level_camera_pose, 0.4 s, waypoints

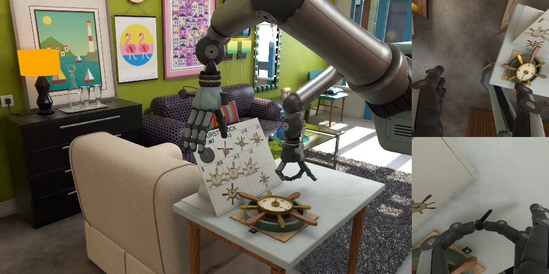R 349 591 1354, 5 100 1, 97 -5 22, 13, tips 0 -18 129, 23 91 137, 0 13 130, -23 92 138. L 12 289 934, 0 100 0, 56 0 83, 126, tips 0 76 145, 23 -74 147, 0 -74 147, -23 -74 147. Base. Camera 640, 0 29 96, 100 -1 0
R587648588505600501597495522013t500500500i500500500m500500500r500500500 L503572484500600500556500583126t500500500i500500500m500500500r500500500 B500500500

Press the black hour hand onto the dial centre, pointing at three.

R573638558505600501599495510000t500502499m500497499r500504496 L503572483
